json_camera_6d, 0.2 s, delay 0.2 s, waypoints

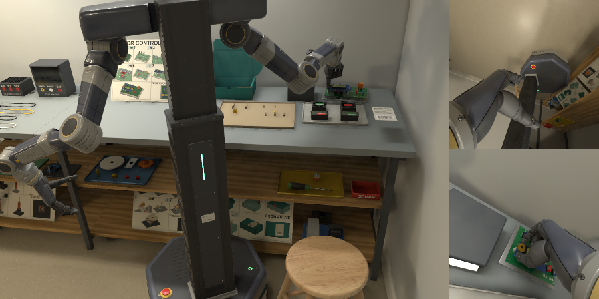R 480 -302 1834, 6 86 51, 32 -50 80, 13, tips 15 27 124, 16 66 126, 6 45 70, -10 41 63, -22 40 57. L -528 155 1394, 79 3 62, 2 -100 3, 96, tips 15 12 123, 21 -106 124, 4 -106 125, -13 -107 122, -28 -104 102. Base. Camera 1545, -6 -87 -50
{"right": {"position": [0.480, -0.302, 1.834], "rotation": [-0.945, -0.121, 0.303, 0.322, -0.502, 0.803], "gripper": 0.013, "thumb": [0.015, 0.027, 0.124], "index": [0.016, 0.066, 0.126], "middle": [0.006, 0.045, 0.070], "ring": [-0.010, 0.041, 0.063], "little": [-0.022, 0.040, 0.057]}, "left": {"position": [-0.528, 0.155, 1.394], "rotation": [-0.616, 0.010, 0.788, 0.021, -0.999, 0.028], "gripper": 0.096, "thumb": [0.015, 0.012, 0.123], "index": [0.021, -0.106, 0.124], "middle": [0.004, -0.106, 0.125], "ring": [-0.013, -0.107, 0.122], "little": [-0.028, -0.104, 0.102]}, "base": [0.000, 0.000, 0.000]}

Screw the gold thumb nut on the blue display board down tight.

{"right": {"position": [0.479, -0.302, 1.833], "rotation": [-0.945, -0.116, 0.305, 0.322, -0.489, 0.811], "gripper": 0.000, "thumb": [0.003, 0.037, 0.125], "index": [0.029, 0.056, 0.125], "middle": [0.006, 0.045, 0.069], "ring": [-0.010, 0.041, 0.063], "little": [-0.021, 0.040, 0.057]}, "left": {"position": [-0.528, 0.155, 1.394], "rotation": [-0.610, 0.003, 0.793, 0.022, -1.000, 0.021], "gripper": 0.096, "thumb": [0.015, 0.012, 0.123], "index": [0.021, -0.106, 0.124], "middle": [0.004, -0.106, 0.125], "ring": [-0.013, -0.107, 0.122], "little": [-0.028, -0.104, 0.102]}, "base": [0.000, 0.000, 0.000]}
